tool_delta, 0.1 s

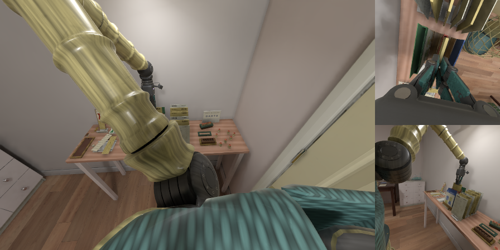R -231 446 689, 1 99 -14, 7 -14 -99, 6. Head -85 41. Camera 714, 0 66 75, 100 0 0

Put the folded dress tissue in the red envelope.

R500501529500500500494 E501500
